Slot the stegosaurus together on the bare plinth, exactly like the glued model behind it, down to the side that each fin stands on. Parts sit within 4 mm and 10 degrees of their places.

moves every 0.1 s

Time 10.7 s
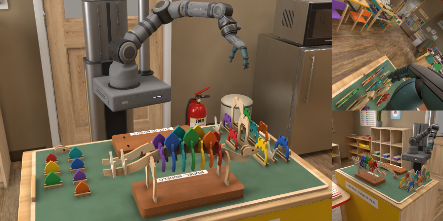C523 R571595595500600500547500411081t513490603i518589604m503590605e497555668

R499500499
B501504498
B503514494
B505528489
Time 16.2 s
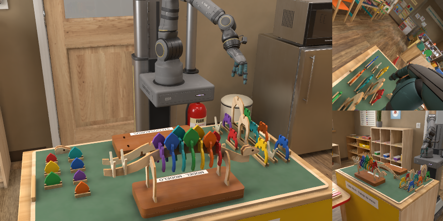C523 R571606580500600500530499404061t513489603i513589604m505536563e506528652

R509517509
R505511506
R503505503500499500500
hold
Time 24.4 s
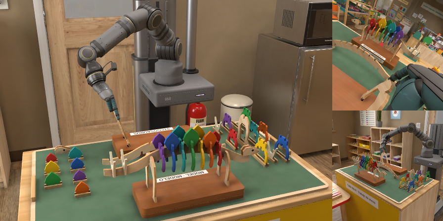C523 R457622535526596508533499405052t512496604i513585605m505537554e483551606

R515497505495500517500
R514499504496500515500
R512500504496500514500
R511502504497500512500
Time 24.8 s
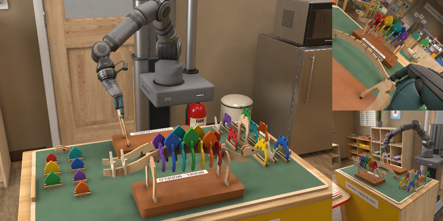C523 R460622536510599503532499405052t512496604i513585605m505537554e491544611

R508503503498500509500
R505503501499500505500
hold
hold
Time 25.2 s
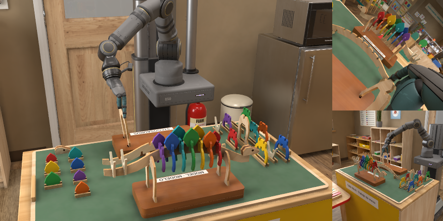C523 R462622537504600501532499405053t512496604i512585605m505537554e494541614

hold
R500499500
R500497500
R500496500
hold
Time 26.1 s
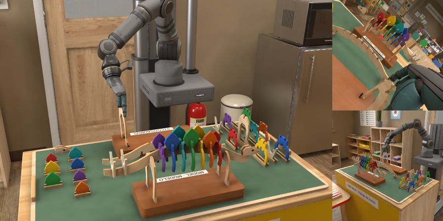C523 R462621537504600501533500405052t512497604i513585605m505537554e494541615

R500495499
R500494499
hold
hold
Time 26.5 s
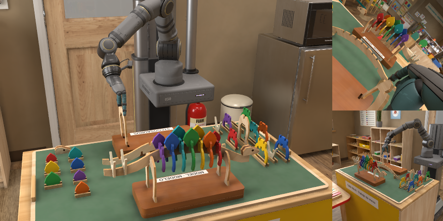C523 R462619537504600501533500405052t512497604i513585605m505537554e494541615

hold
R500500500t500508501i500491502
hold
R498498500501500497500
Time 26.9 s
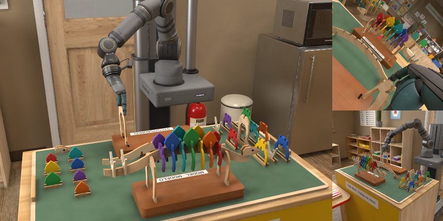C523 R462619537504600501533500405052t512496604i513585605m505537554e494541615

R495495499502500492500
R491495497504500487500
R488497496505501483500
R486501495506501481500
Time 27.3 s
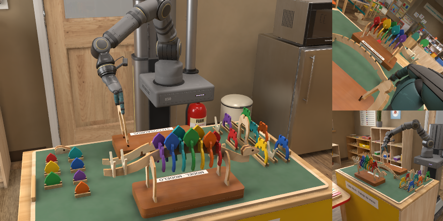C523 R460618536515599505532499405052t512496604i513584605m505537554e491544612

R485503496506501480500
R485506497506500481500
R487509497505500483500
R490509498504500487500
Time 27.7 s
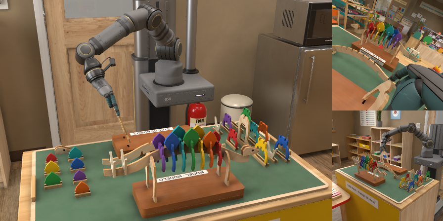C523 R456619535533594510532499405052t512496604i513584605m505537554e482553606

hold
hold
hold
hold
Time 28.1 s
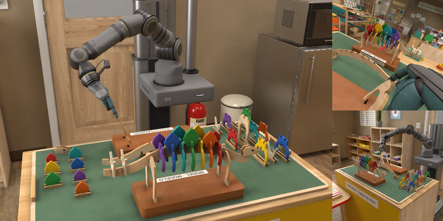C523 R455621535541590513532499405052t512496604i513584605m505537554e479556604

hold
R499504499
R498507498
R498507498
R497506498
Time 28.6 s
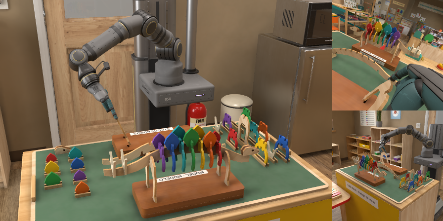C523 R454622535541590513531499405052t512496604i513584605m505537554e478558604

R497503499499501501500
R498502499499501503500
R504498501497500509500
R511496503495500515500
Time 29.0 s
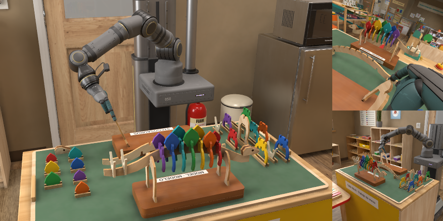C523 R454623534539591512531499405052t512496604i513584605m505537554e479557604

R516494505494500518500
R518495506494500519500
R516496506495500518500
R515498505495500516500
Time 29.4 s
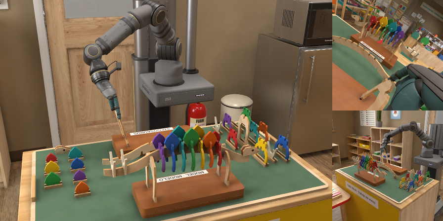C523 R458622536520598505531499405052t512496604i513584605m505537554e488547609

R513500505496500515500
R512501504496500513500
R509501503
R505500501499500505500
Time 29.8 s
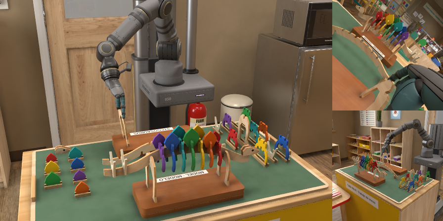C523 R461622537505600500531499405052t512496604i513584605m505537554e493541614

hold
hold
hold
R505502501499500504500
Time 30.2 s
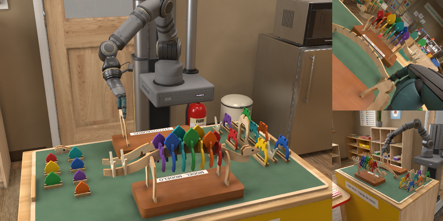C523 R462622537503600500531499405052t512496604i513584605m505537554e494541615

R509504502498500507500
R510506503497500508500
R508507502498500506500t501509502
R505508502499500504500
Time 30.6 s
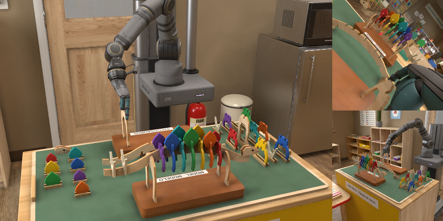C523 R464624538496600498531499405053t512496604i513584605m505537554e496539617

R502507500
R501505500
hold
hold
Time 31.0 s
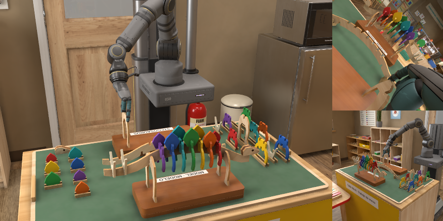C523 R464626538494600497531499405052t513496604i513584605m505537554e496539617

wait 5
R500500500500500499500t500505501i500496501
Rt500499500i500499500
Ri500501500
Rt500499500i500501500
Rt500499500i500502499
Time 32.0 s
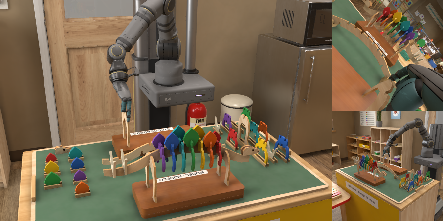C523 R464626538495600498531499405055t512494604i513586605m505537554e496539617

R499499499t500498499i500502499
R499492499500500501500t500497499
R499485500t500498500i500503499
R500476500i500504499
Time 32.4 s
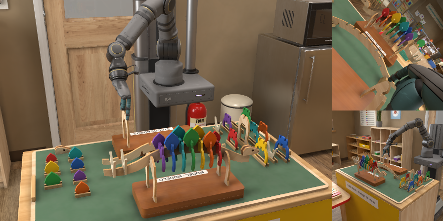C523 R464624538495600497531499405058t512491603i513585605m505537554e496538618

R502471501t500505501i500498500m500499508
R509470502t500508502i500495502
R519472504t500504501i500496501
R536473507500500499500t500503501i500496501
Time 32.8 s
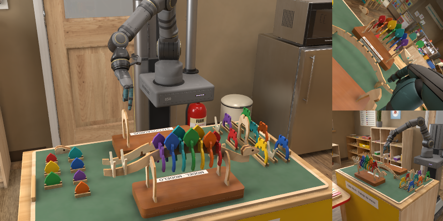C523 R467614539494600497531499405050t512497605i513582606m505536562e498536623

R552474510t500506501i500493501m500500498
R563475512t501500500i500499500m500500501
R570478513501500499500t500503500i500498500m500500499
R572483513t500496499i500505499m500500501
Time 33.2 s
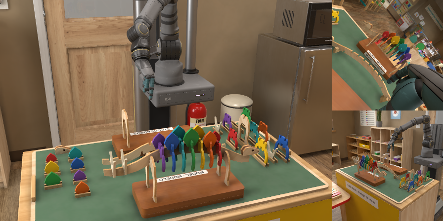C523 R487606543495600498531499405045t513500606i513579606m505536561e502530635

R574486512501500498500i500504499
R575490511
R576493510501500498500
R576497509501499498500
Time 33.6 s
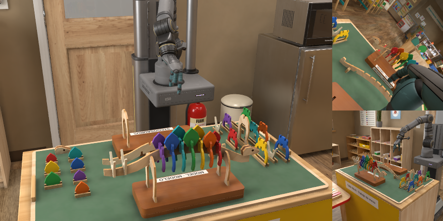C523 R511603547497600498531500405051t513496605i513583605m505536562e502528644

R576500508
R576505507501500498500
R576509506
R575514504500500498500
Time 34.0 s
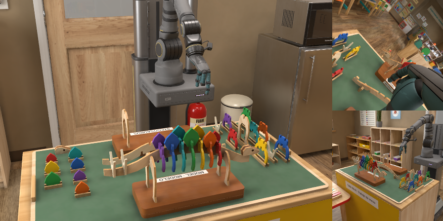C523 R532604549498600499532500405051t513496605i513583605m505536562e505529644

R574518503500500498500
R571525501
R569531499501500498500e536511475
R564538497
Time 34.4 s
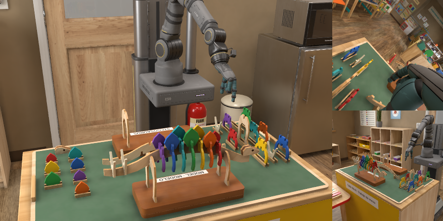C523 R555611550499600500532500405051t513496605i513583605m505536562e513531637

R557543496
R542541495
R527535496
R513523497
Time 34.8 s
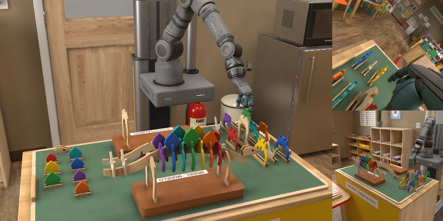C523 R571625549500600501532501405051t513496605i513583605m505536562e526536630

hold
hold
R500501500
hold
hold
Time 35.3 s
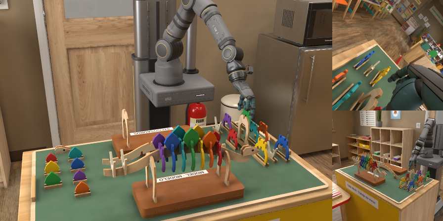C523 R572627549500600500532500405051t513496605i513583605m505536562e528538629

R499510500
R499520500t500502500i500497500
R499525500t500504500i500494500
R500524499500500499500t500504500
